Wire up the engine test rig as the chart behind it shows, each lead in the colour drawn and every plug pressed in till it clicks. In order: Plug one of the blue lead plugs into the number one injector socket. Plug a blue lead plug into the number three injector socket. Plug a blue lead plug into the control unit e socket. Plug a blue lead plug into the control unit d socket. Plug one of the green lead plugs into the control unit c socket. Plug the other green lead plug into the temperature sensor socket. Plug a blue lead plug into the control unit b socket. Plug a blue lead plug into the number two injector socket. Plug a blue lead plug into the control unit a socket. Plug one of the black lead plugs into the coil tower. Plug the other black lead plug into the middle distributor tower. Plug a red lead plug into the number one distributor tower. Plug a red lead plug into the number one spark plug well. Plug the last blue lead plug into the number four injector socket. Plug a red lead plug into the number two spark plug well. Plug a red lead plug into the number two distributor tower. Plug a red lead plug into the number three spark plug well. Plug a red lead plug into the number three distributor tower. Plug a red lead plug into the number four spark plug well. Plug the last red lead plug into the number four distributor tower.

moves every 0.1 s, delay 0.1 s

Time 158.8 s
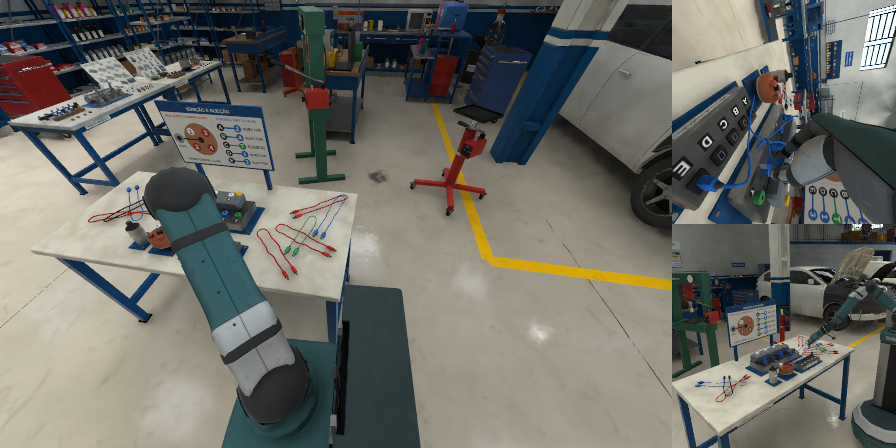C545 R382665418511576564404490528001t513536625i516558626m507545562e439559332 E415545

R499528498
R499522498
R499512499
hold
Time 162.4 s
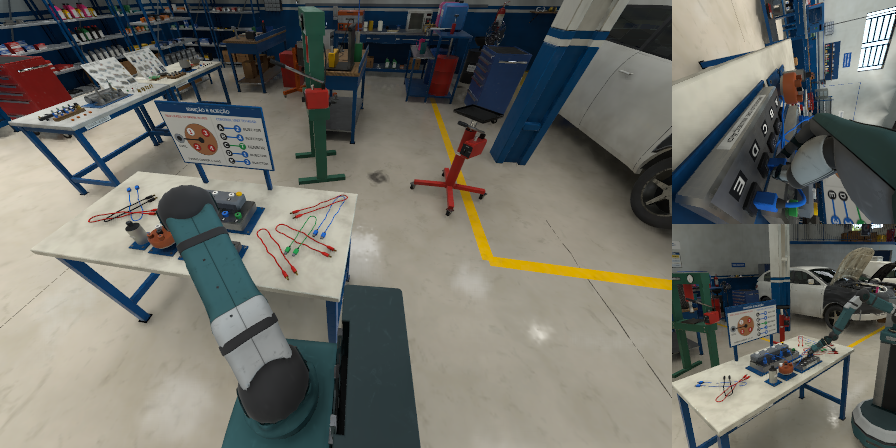C545 R381686417509576564405486529000t512538624i516559626m507545563e433573340 E415545

R502511500
hold
R501510499
hold
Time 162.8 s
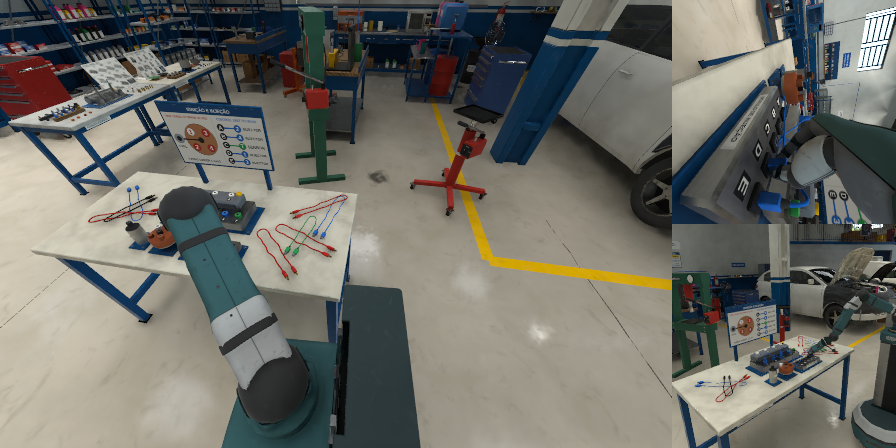C545 R381687418509576564405486529000t510538624i516559626m507545563e432574340 E415545

hold
R501505500499500499500t504517494i503482493
R500501500500500500500t501500500i500499500
R500500500t500498500i500502500
Rt500496500i500504500
Rt502493500i500506499m500500502
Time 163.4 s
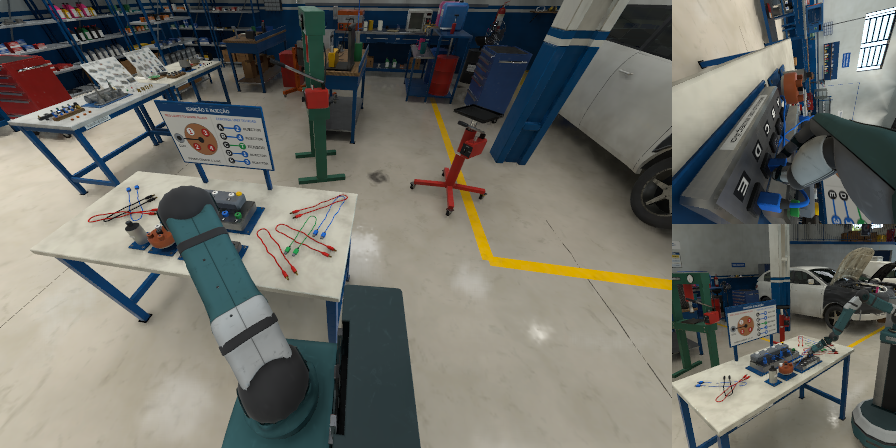C545 R381686417509576564405486529002t510536624i515561627m507545563e433573340 E415545

Rt504492500m500497504
R500497499t504495500i500502499m500499504
R500492497t503499500i500499500m500499507
R499479493500499500500
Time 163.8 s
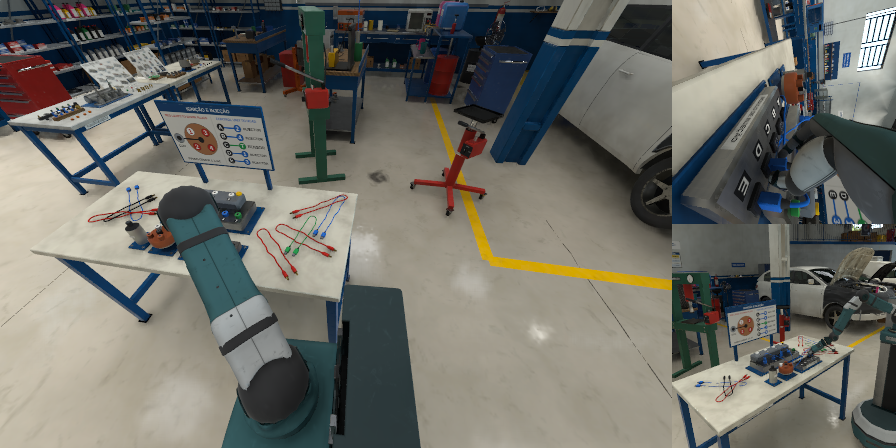C545 R381686417509576564405486529011t513529624i515566626m507543567e433573339 E415545

R499467490m499500505
R499460490500499500500
R499461492500499500500m500500502
R499475495
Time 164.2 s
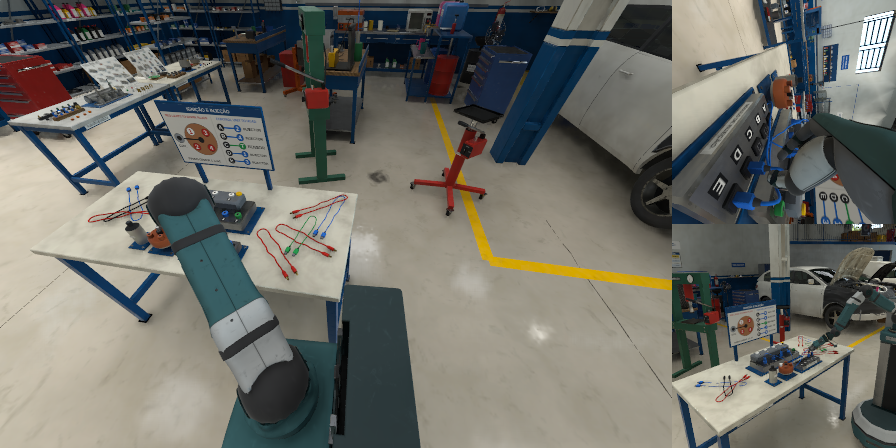C545 R381672413507576564405486528009t515530624i516565626m506544573e437561332 E415545

R500491498m500500501
hold
hold
hold
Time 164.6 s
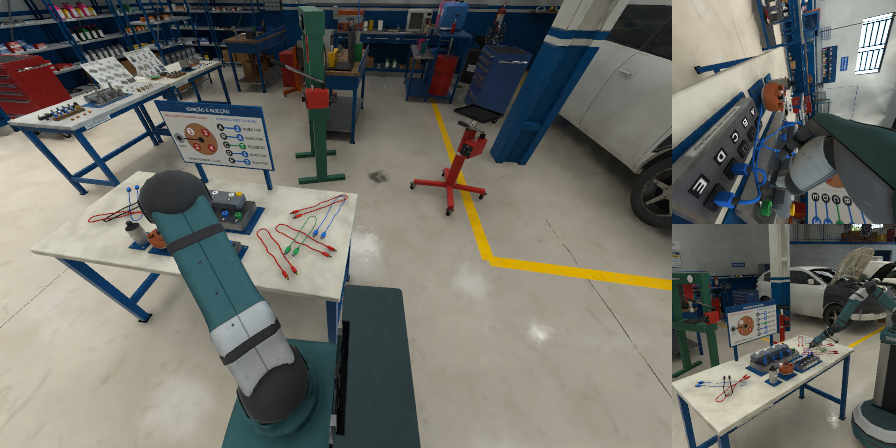C545 R380668412507576564405486528009t515530624i516564626m506543574e437559331 E415545

hold
R525493508497506500500t500496500i499503499
R549487515495511501500
R564490518494515502500
R566500519493515501500i500502500
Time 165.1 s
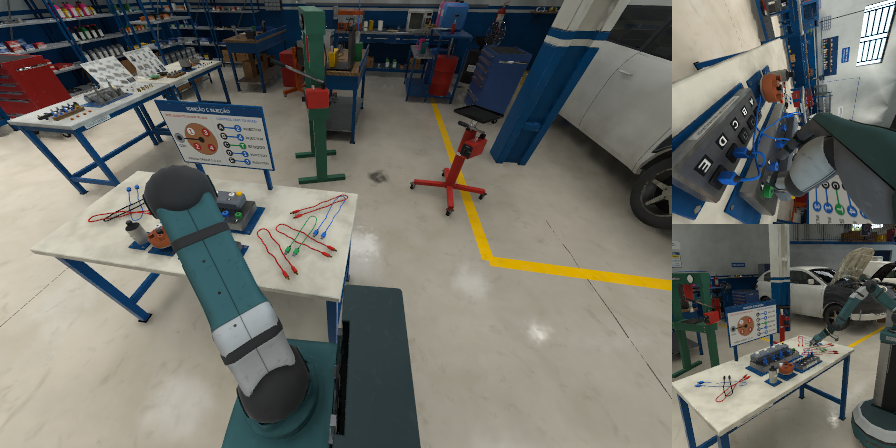C545 R393665416513579560408486537013t515527624i515566625m506544574e445555331 E415545

R566508520493516501500
R567511520493516502500
R568511520494517502500
R568511520494517502500
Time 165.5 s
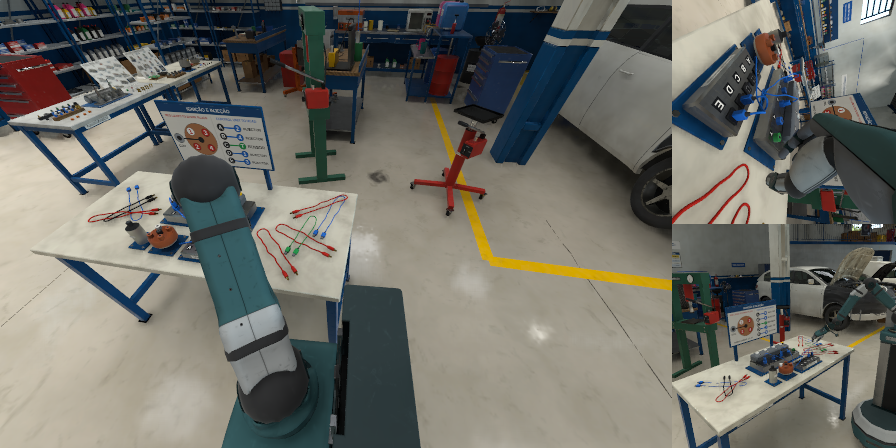C545 R416668422521584550418488556015t515526624i515568625m506544574e452554334 E415545

R567511520494517502500
R567511520494517502500
R568511520494517502500
R568511520494517503500
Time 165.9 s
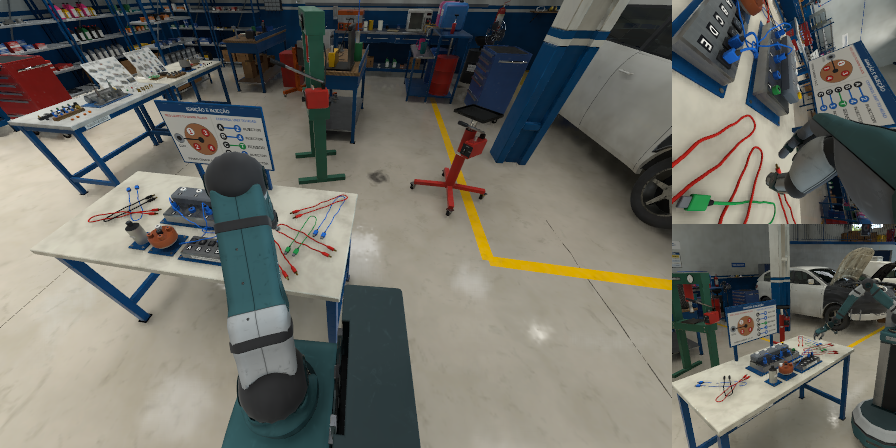C545 R443673429528589536434491574015t515526624i515568625m506544574e462556339 E415545

R568512519495517503500
R568511519495516503500
R569511519495516503500
R568511519495516504500
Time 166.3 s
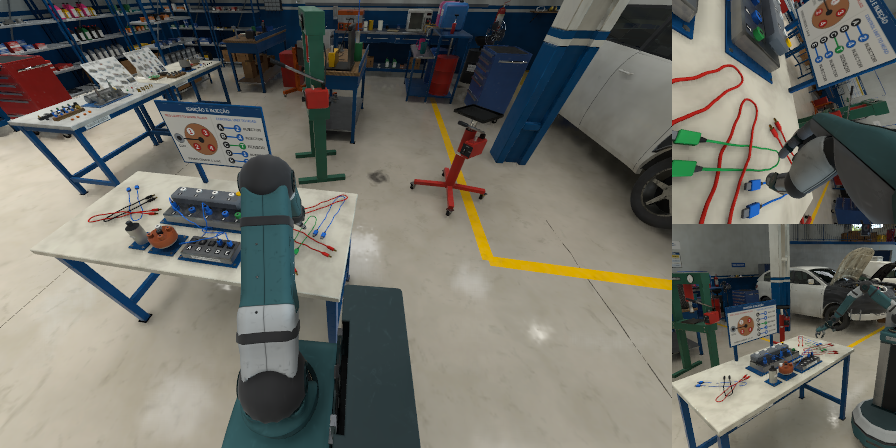C545 R470677436531593521453495588015t515526624i515568625m506544574e473561345 E415545

R568512519496516504500
R564511517496515504500
R543506511498509502500
R518502504
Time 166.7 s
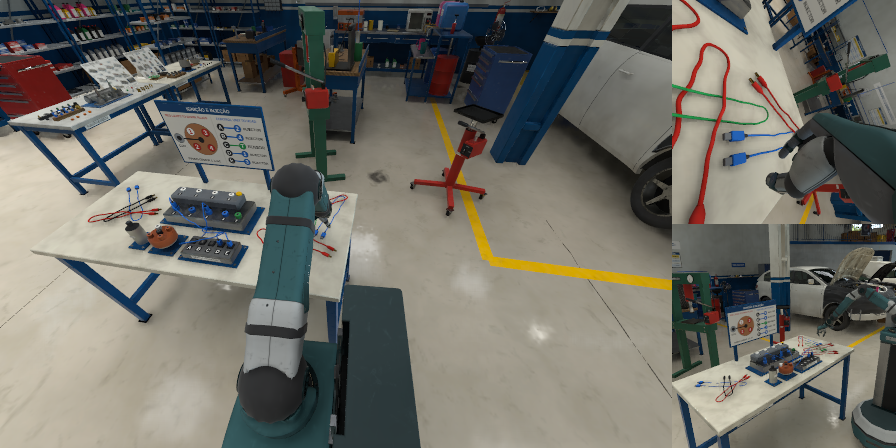C545 R499683444528596507477500597015t515526624i515568625m506544574e486570351 E415545

hold
R501500499500500500500
hold
hold
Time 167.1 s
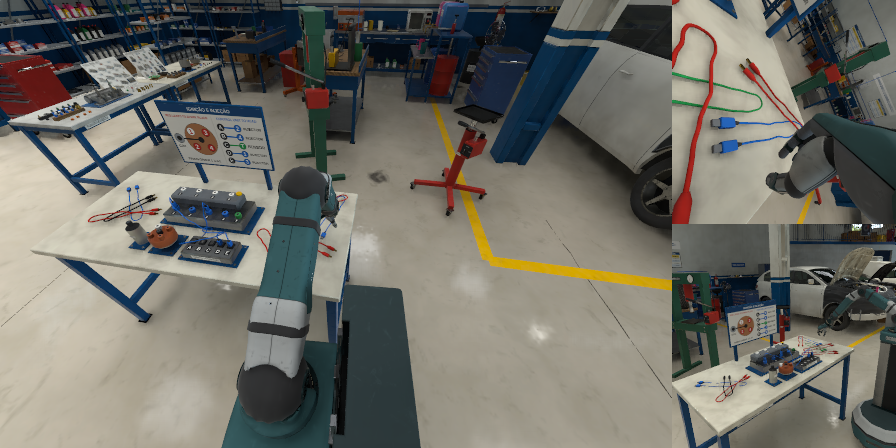C545 R501683444529596506478500597015t515526624i515568625m506544574e487570351 E415545

R499499500
B496500505
B490500514
B482500525
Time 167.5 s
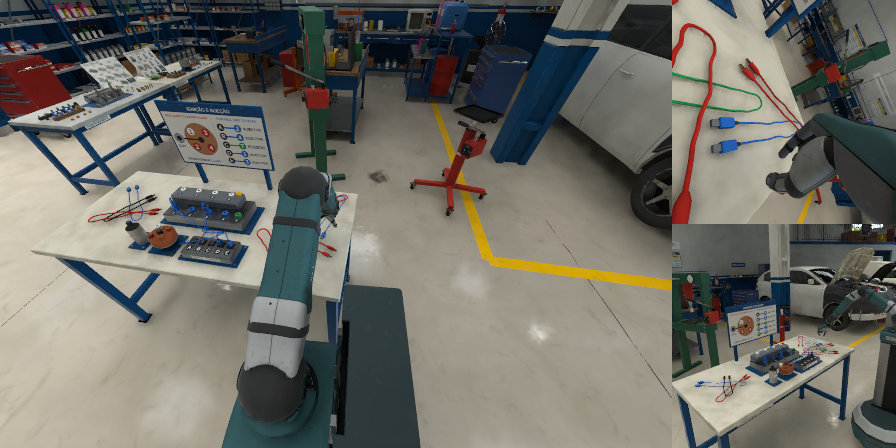C545 R501683444529596506478500597015t515526624i515568625m506544574e488570351 E415545

B475499534
R499500500 B467499544
B461498553
B455498560
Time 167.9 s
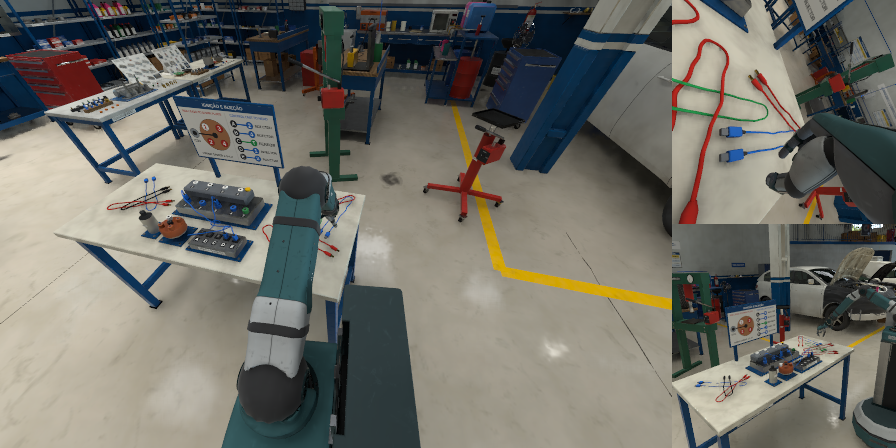C545 R501683444529596506477500597015t515526624i515568625m506544574e487570351 E415545

B450497568
R500500500 B445496573
R499500500 B441496579
B439496580
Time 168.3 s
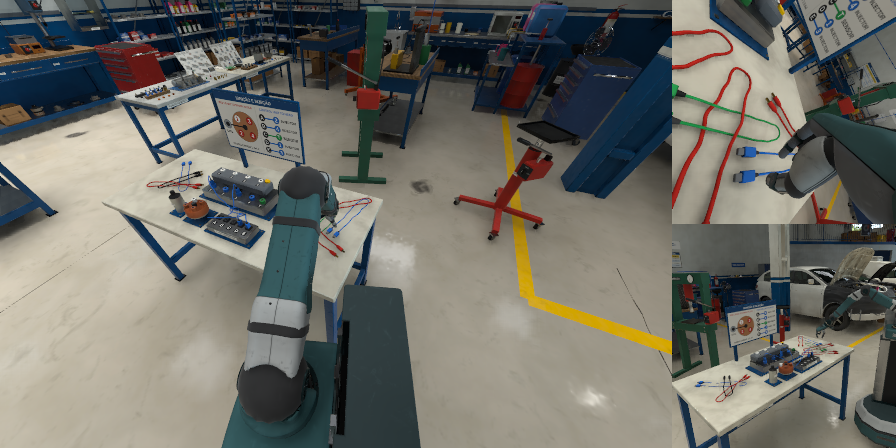C545 R501683444529596507477500597015t515526624i515568625m506544574e487570351 E415545

B438495584
B437495587
B436495585
B438495582
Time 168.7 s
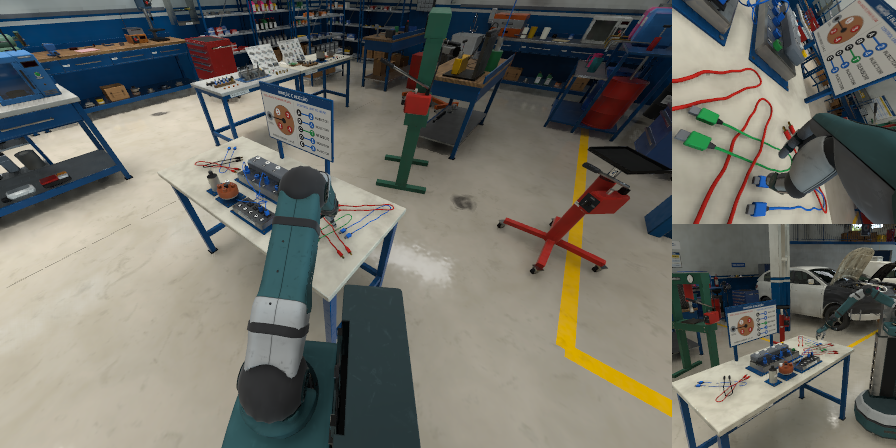C545 R500683444529596507477500597015t515526624i515568625m506544574e487570351 E415545

B440495581
B443495576
B446496570
B451497564
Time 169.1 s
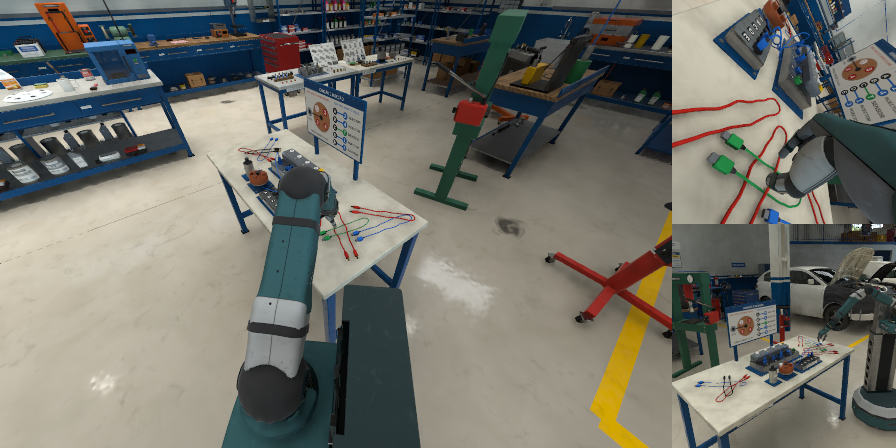C545 R500683444528596507477500597015t515526624i515568625m506544574e488570351 E415545

B456497557
B463498550
R500500500 B469498540
B476499530
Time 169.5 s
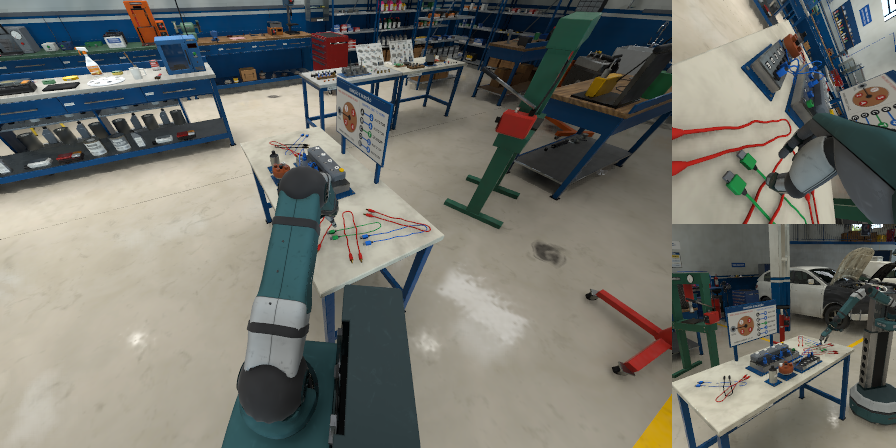C545 R500683444528596507477500597015t515526624i515568625m506544574e486570351 E415545

R500500500 B484499521
B492499511
R500500500
hold
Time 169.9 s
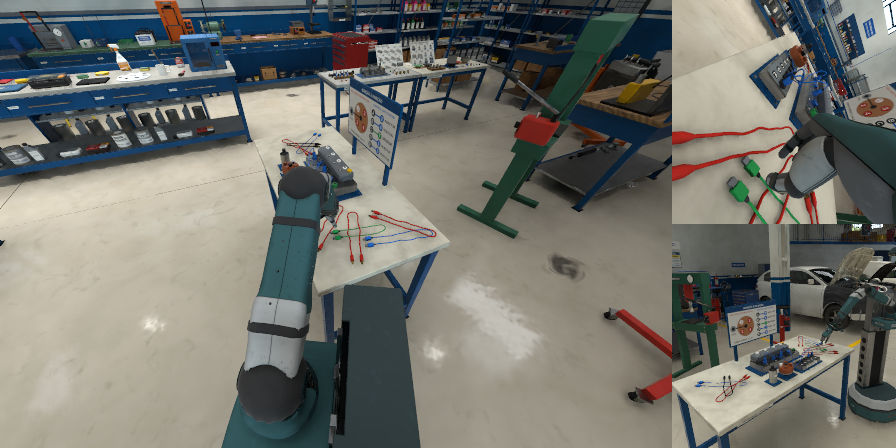C545 R500683444528596507477500597015t515526624i515568625m506544574e486570351 E415545

hold
hold
R502516504500501501500 B500500500
R505531507500502501500
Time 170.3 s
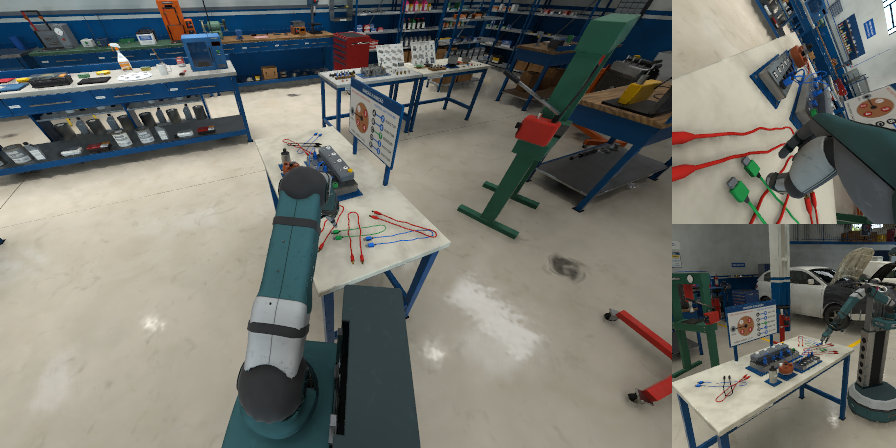C545 R501683444529596506477500597015t515526624i515568625m506544574e487570351 E415545

R505536507500502501500
R503528505
R501520501500501501500
R501515500
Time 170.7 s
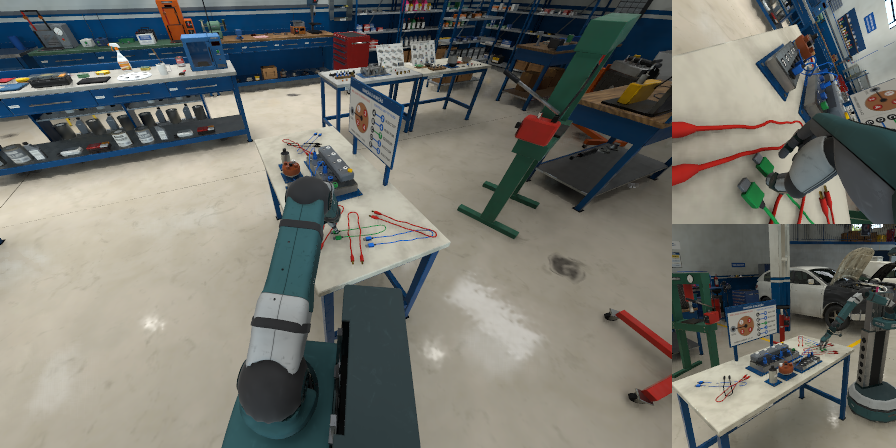C545 R503696447528596505480500598015t515526624i515568625m506544574e489581357 E415545

R501512500
R500509500
R500505500
hold
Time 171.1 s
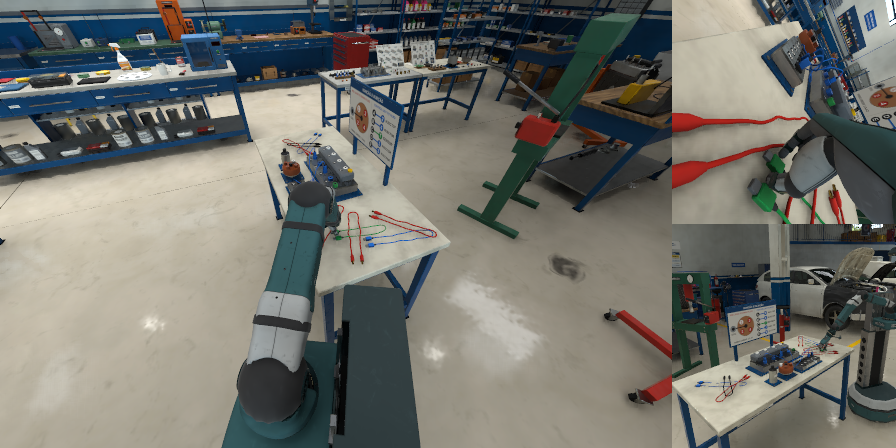C545 R503700447527596505481500598015t515526624i515567625m506544574e489584358 E415545

R500502500500500500500
Ri500501501
Rt501505500i500497500
R500502499
Ri500496500
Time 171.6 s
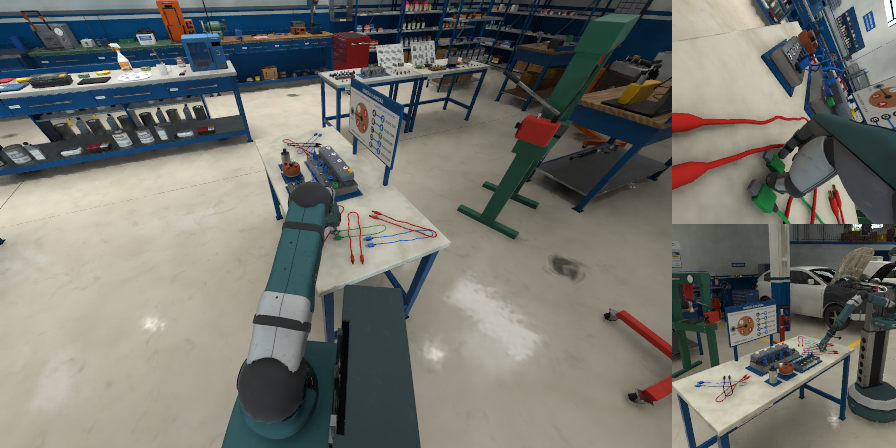C545 R503700447527596506481500598013t515527624i515566625m506543574e489584358 E415545

R500501498t500505500i500496500
R500500499i500496500
R500500499t500504500i500495500
Rt500504500i500495500
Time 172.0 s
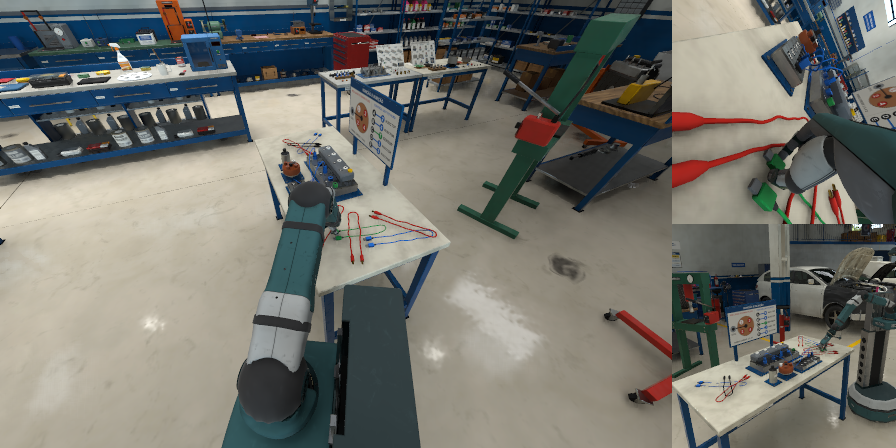C545 R503700447527596505481500598006t515532624i515563626m506543574e489583357 E415545

R500500499t501503499i501497499
R500500499500501501500t501506498i501494498m500500498
R501500500499506505500t501510496i502490496m500500497
R502500501499511509500t501510497m500500497
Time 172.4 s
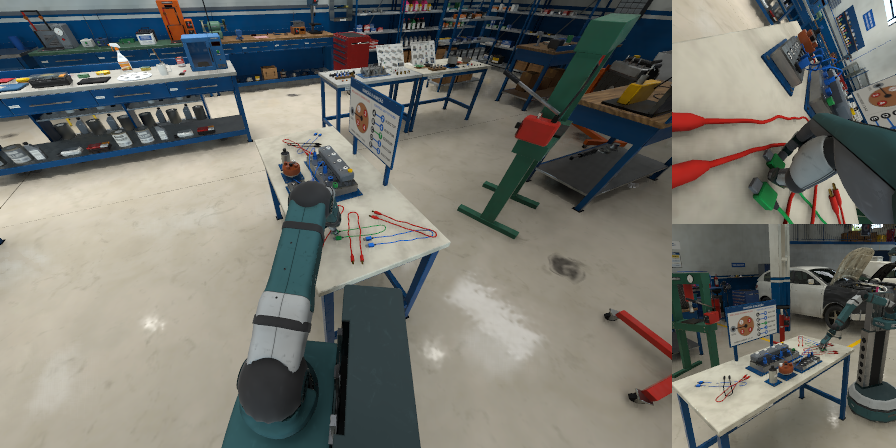C545 R503700446525597504484500599005t515533624i516561625m506544572e489583357 E415545

R502500501499515511500t501509498i501492498m500500497
R502500500499516512500t500505499i500495499m500500497
R502499500500516511500t500504499i500496499m500500497
R503500500501516511500m500500497
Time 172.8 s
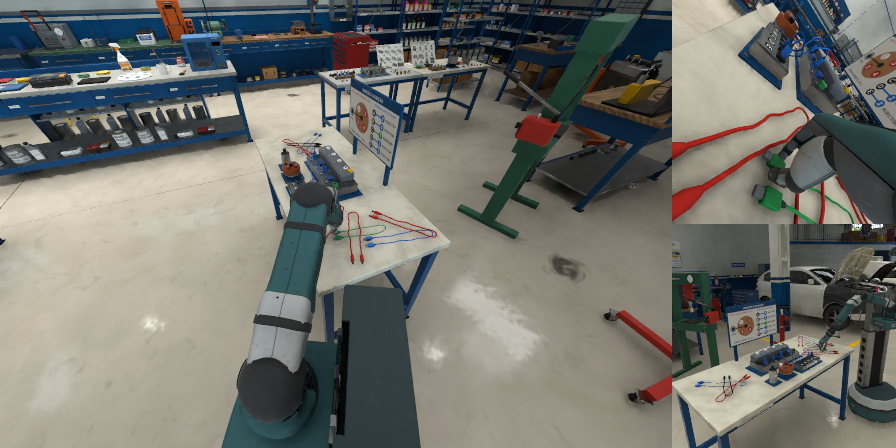C545 R503700446511599500503500600005t515533624i515562625m506544569e490584358 E415545

R503500500502516511500t501504499
R502500499502516511500
R502500499502516511500
R502500499503515511500
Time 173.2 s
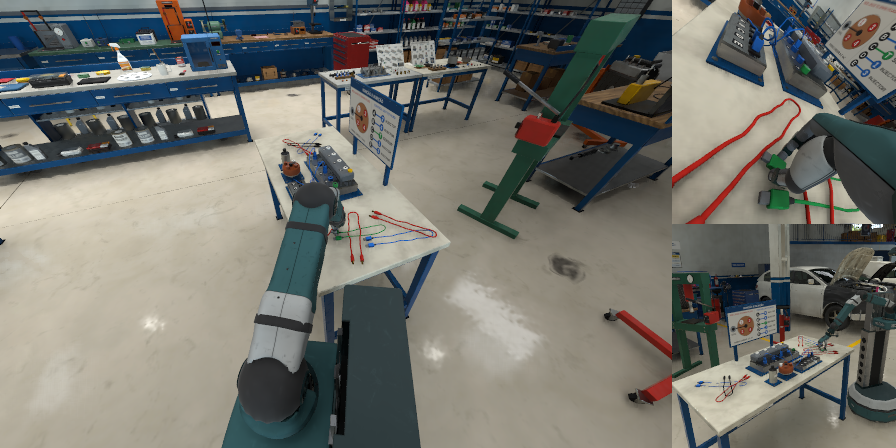C545 R504700446493600502528500596005t514532624i515561625m506544567e491584357 E415545

R502500499504515510500
R502500498505515511500
R502501498505515511500
R502501498506515511500
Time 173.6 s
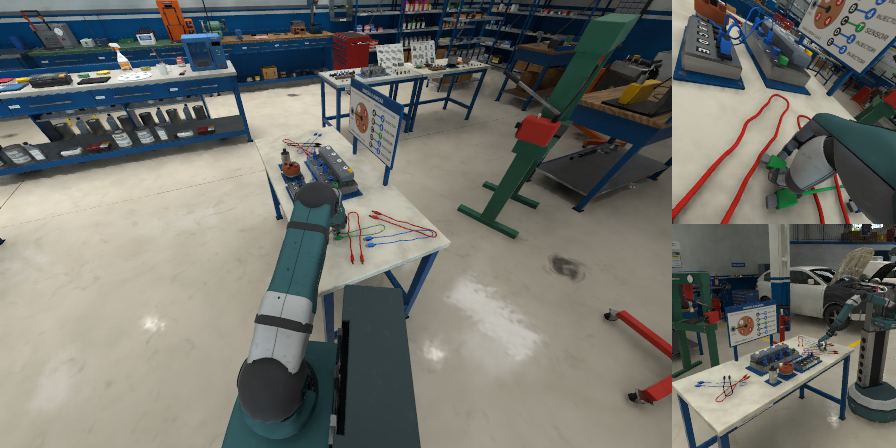C545 R504700446481598510546500589005t514532624i515561625m506544567e492583357 E415545

R502501498507515511500
R502501498508514511500t502506499
R501501497508514510500t502505499
R501502497509513510500
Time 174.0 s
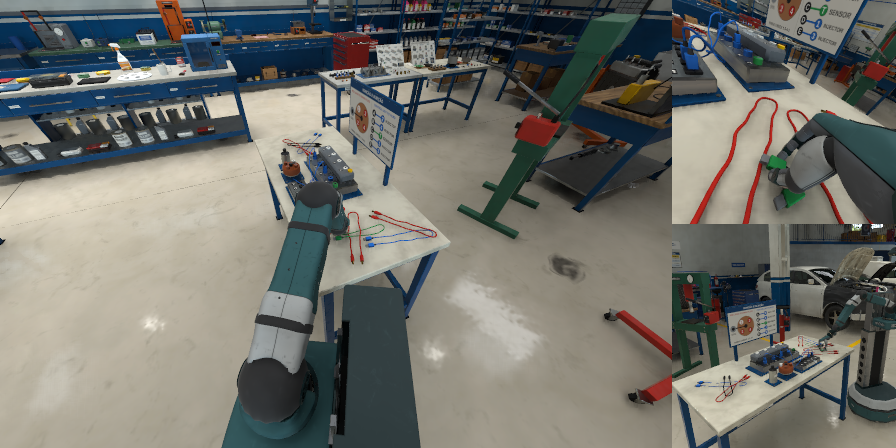C545 R504700446470592525563500578005t515533624i515562625m506544567e493583357 E415545

R501502497510513511500i501495499
R501503497511512511500
R501503497512511510500t501505499i501494499
R501503497513511510500
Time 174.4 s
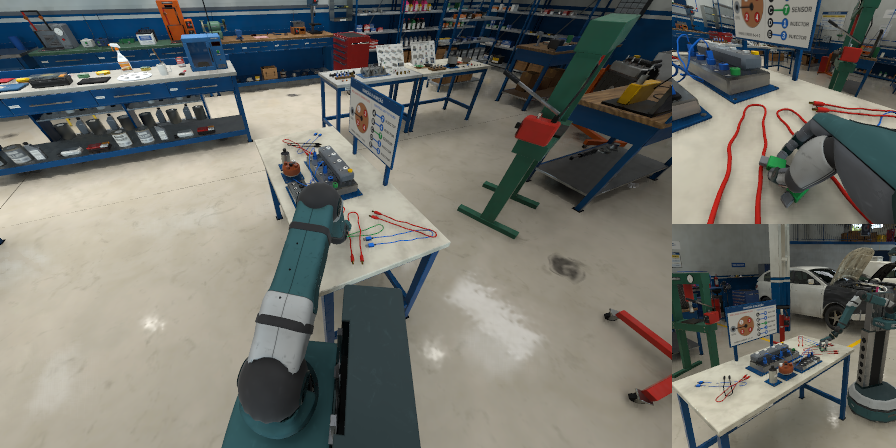C545 R504700446463581546577500564005t515533624i516562626m506544567e494584357 E415545

R500504498513510510500t500506499m500500499
R500505498514509510500t501507498i501492497m500501498
R500505498515508510500t501508498i501491497m500501498
R500505498515507509500t500509498i501490497m500501498
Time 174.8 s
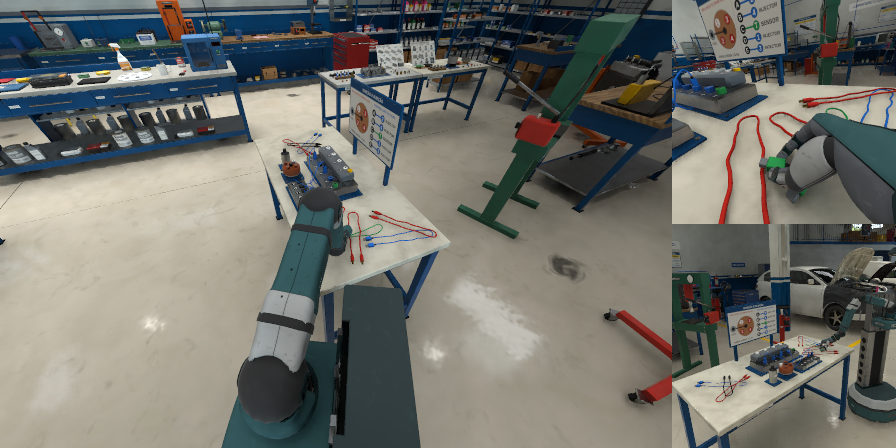C545 R504701445460566563584500554005t516533624i516562626m506544566e494588358 E415545

R500504498509504506500t500510497i501490497m500500498
hold
R500502500501500500500
Rm500500499
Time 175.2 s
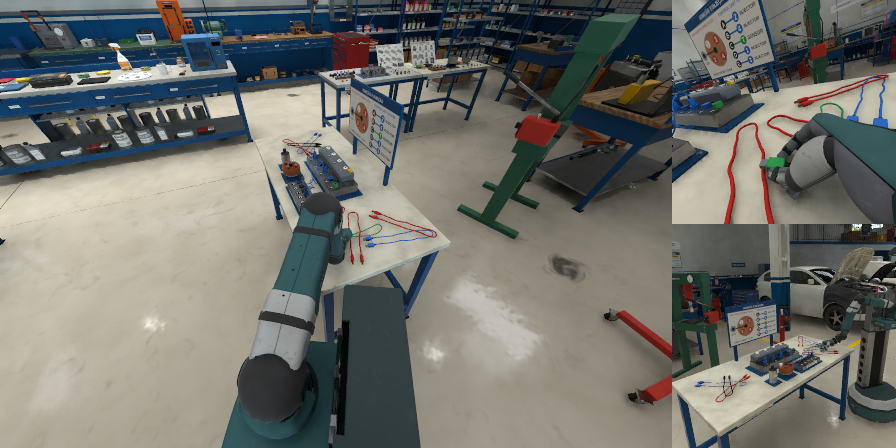C545 R504701445459556572587500549005t516533624i515562625m506545563e494593360 E415545

hold
hold
hold
hold
hold
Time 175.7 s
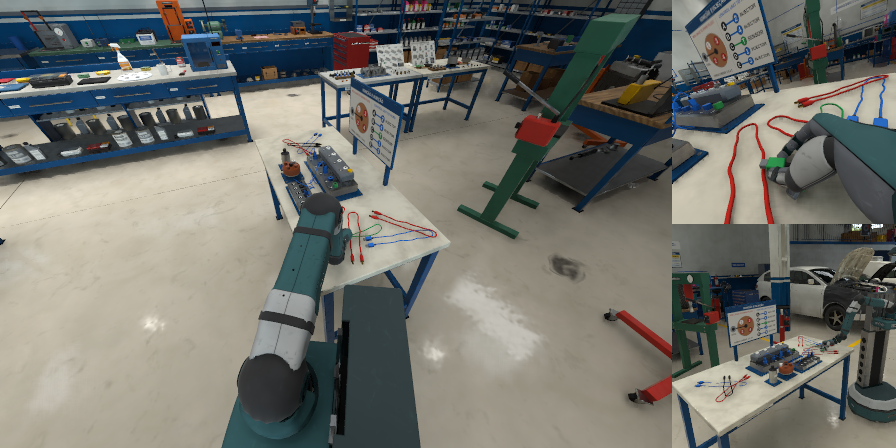C545 R504701445459555573587500549005t516533624i515562625m506545563e494593360 E415545

hold
hold
hold
hold
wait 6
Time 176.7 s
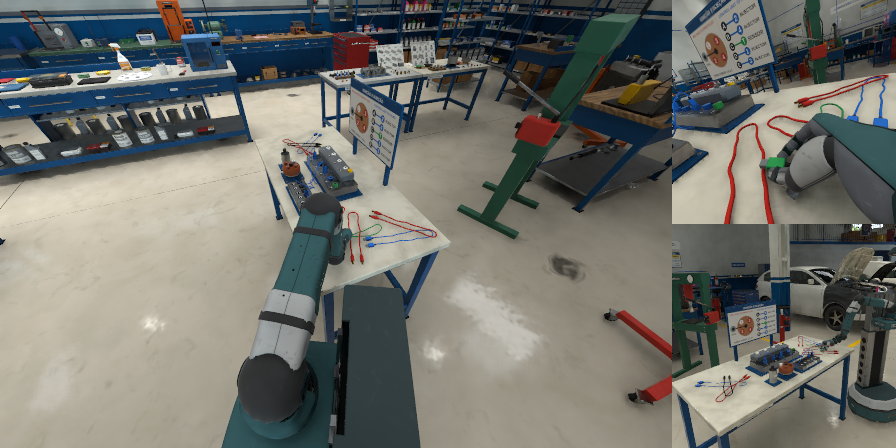C545 R504701445459555573587500549005t516533624i515561625m506545563e494593360 E415545

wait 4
Rt499516495i503483494m500500501
R500500500t501525490i505474489
R500498500t501526489
R500495500t501526489i505474488
R500490500t501523491i504476490m500500499
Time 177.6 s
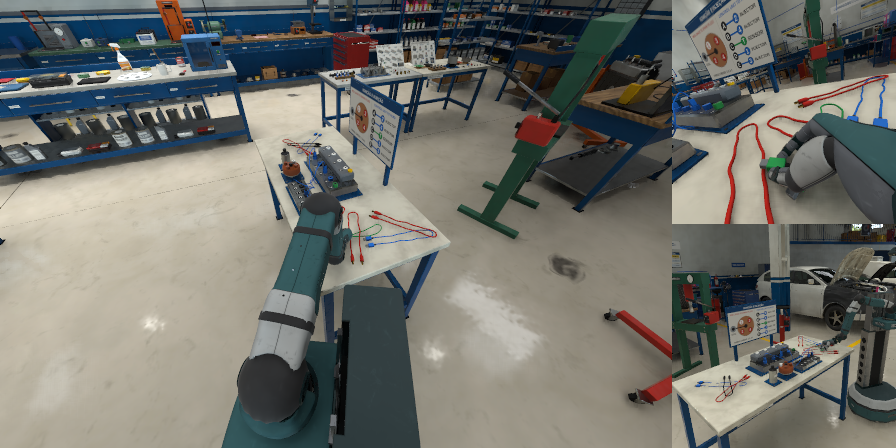C545 R504700445459556572587500549004t515534624i515561625m506545563e494592359 E415545

R500484500t501515495i503483494
R500478500t502511497i499487496
R500472500t506511497
R500471500t507512497
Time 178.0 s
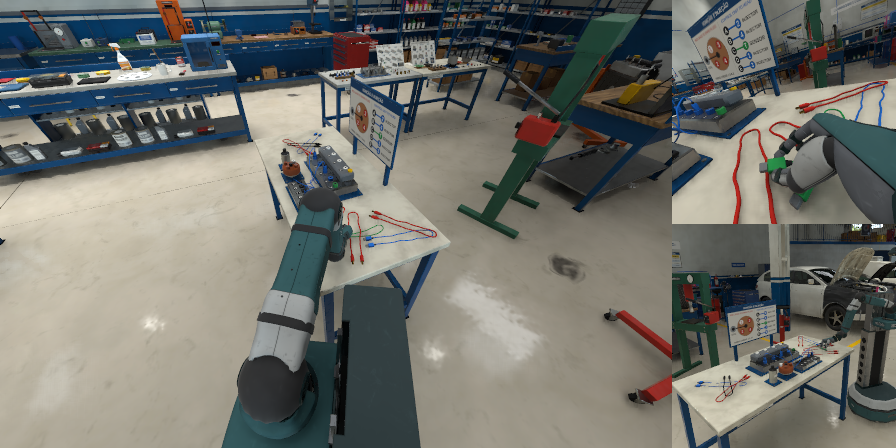C545 R504695445459556572587500549004t511534624i518561626m507545563e494587358 E415545

R500481500i501488496
hold
hold
Rt500513496
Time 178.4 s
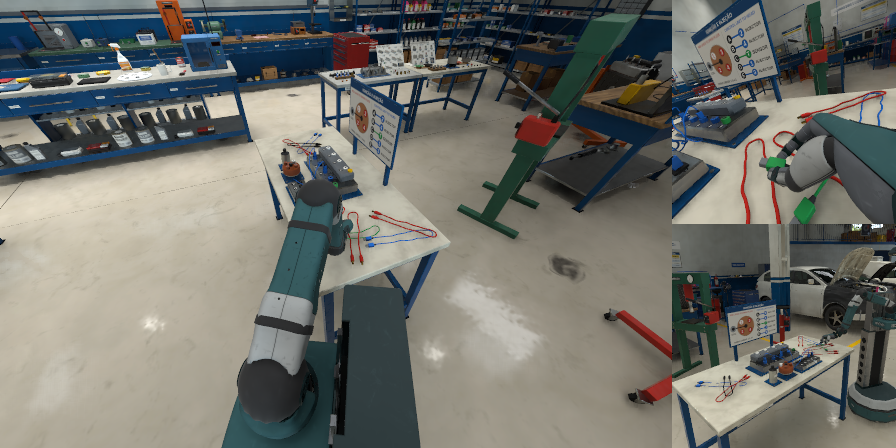C545 R504687445459556572587500549005t516533625i515561626m507545562e493580355 E415545

hold
hold
hold
hold
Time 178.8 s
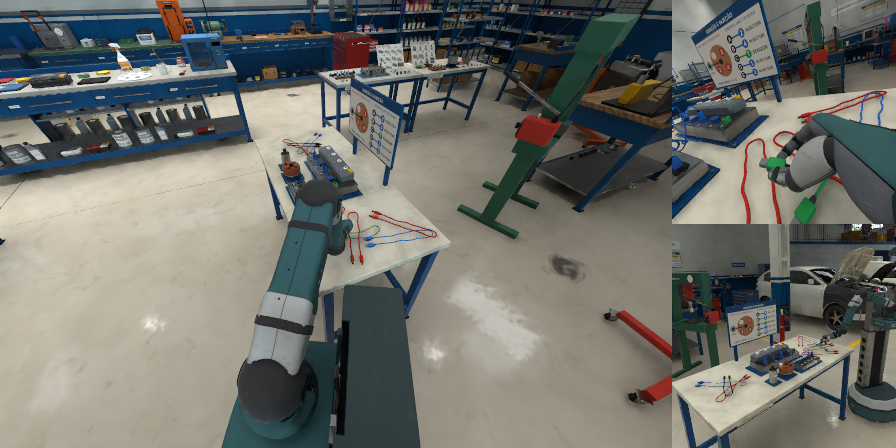C545 R504687445459556572587500550005t515533624i515561626m507545562e493580355 E415545

hold
hold
hold
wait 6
R491485491498495492500
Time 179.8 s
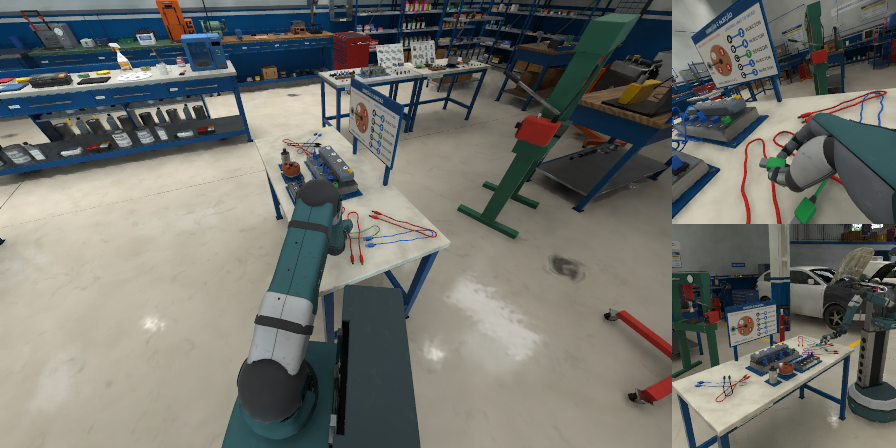C545 R504687445459556572587500550005t515533624i515561626m507545562e493580355 E415545

R481470482497489484500
R476462477497487480500t501514496i502486495
R476464478497486480500t502516495i503483494
R477465481496486480500t502519493i503481492
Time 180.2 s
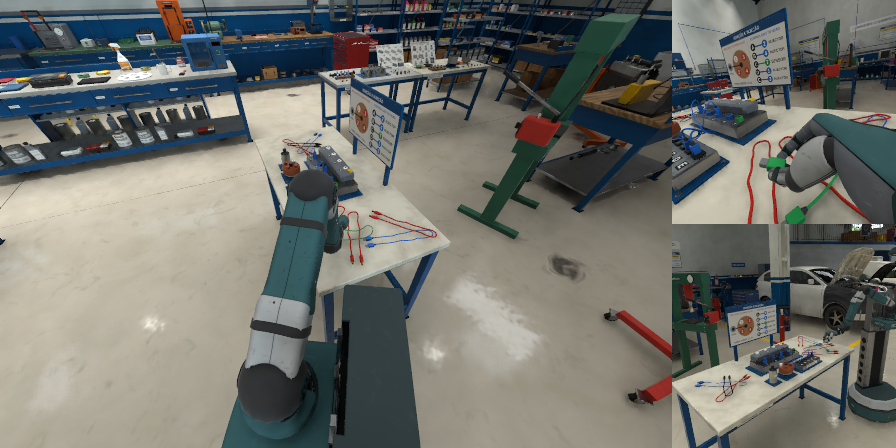C545 R499678439462565566579487559005t515533624i515561626m507545562e490570351 E415545

R479466484497486479500t503522491i504479491
R483467487497487479500t503525490i504477490
R486469490497487479500t503527489i505474489
R488470492497488480500i503474488
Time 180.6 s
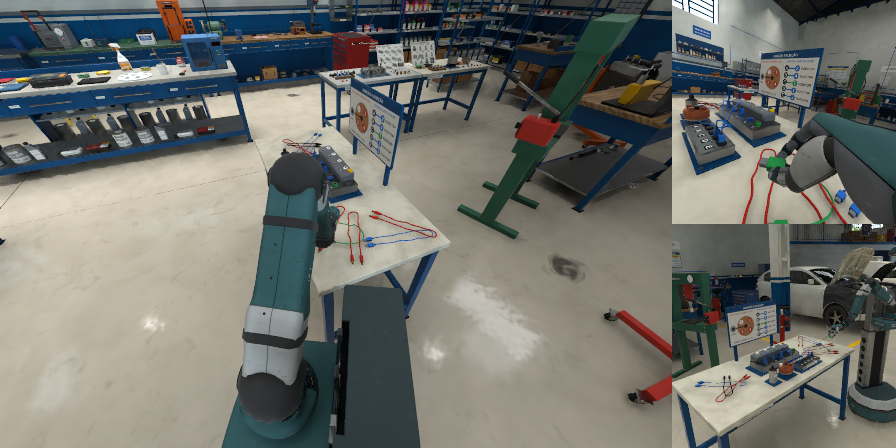C545 R491663431473579555557467575003t515534624i520560626m507545562e485553338 E415545

R489470493498488480500t504519493i500480492
R489470494498488479500t504512496i501488496m500501500
R490471494498487479500
R490471494498488479500
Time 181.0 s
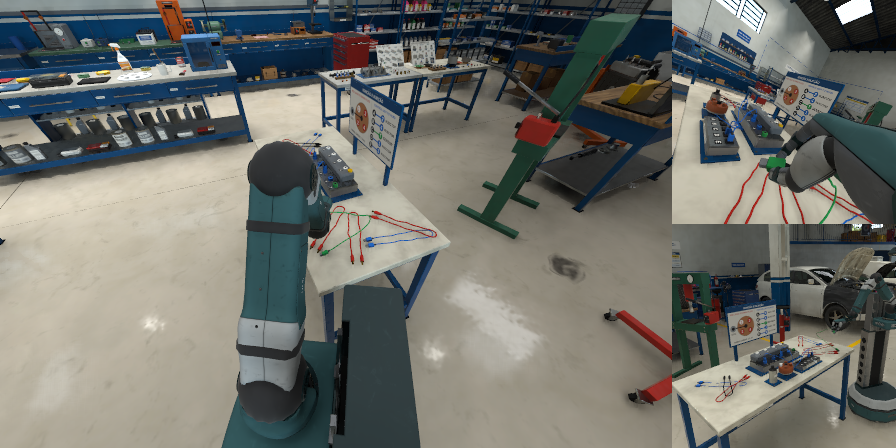C545 R487651428489586549532456584005t515533624i516561625m507545562e482545327 E415545

R490471493499488479500t501513496
R490471493499487479500
R490472493499488479500
R491473493499488479500
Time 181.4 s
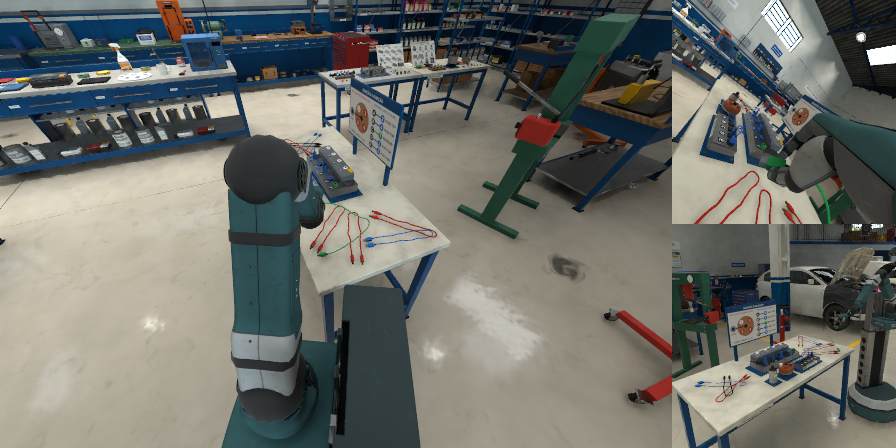C545 R484639425507588547502453588005t516533624i515561625m507545562e479538317 E415545

R491475494499489481500
R494483496499493488500
R497493499499497495500
hold
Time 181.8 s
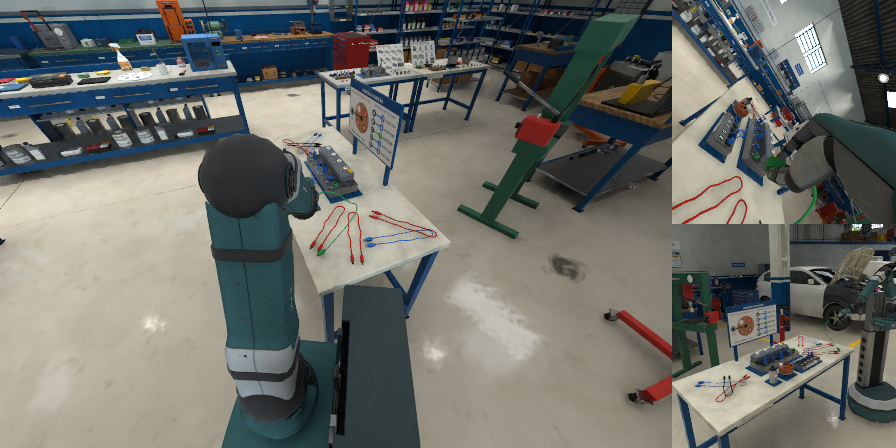C545 R482631423520585548481455587005t516533624i515561625m507545562e478535311 E415545

hold
hold
hold
hold
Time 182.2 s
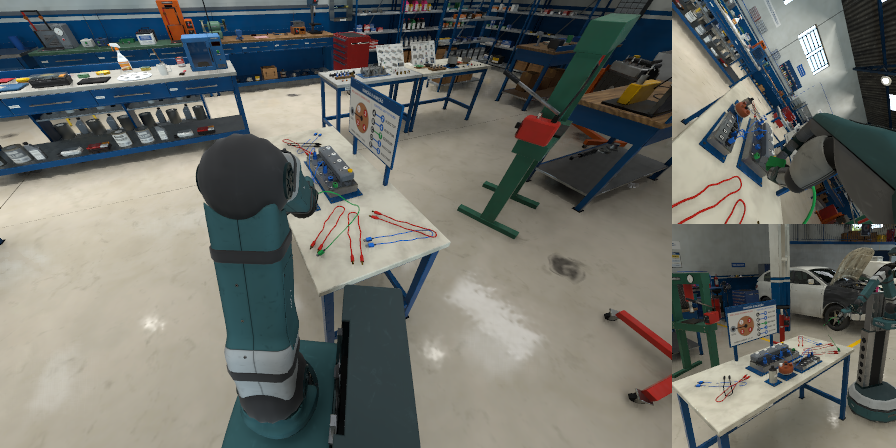C545 R482631423520586548480456588005t516533624i515561625m507545562e478536311 E415545

hold
Rt499513496
hold
hold
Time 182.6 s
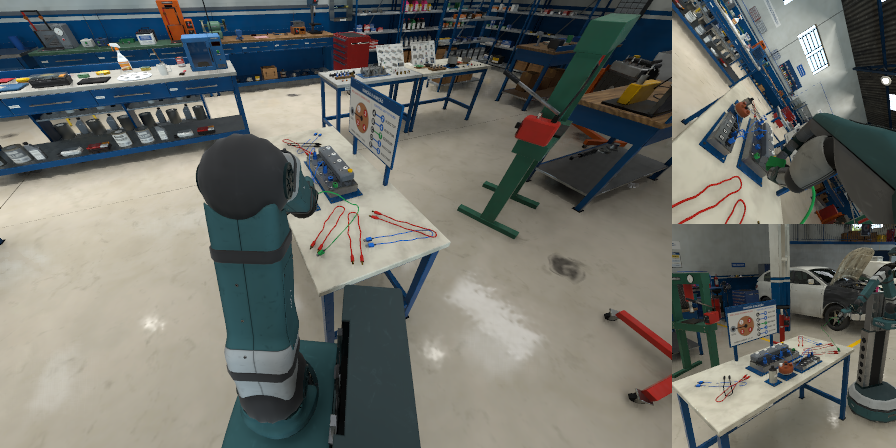C545 R482631423520586548480456588005t516533624i515561625m507545562e478536311 E415545

hold
hold
hold
hold
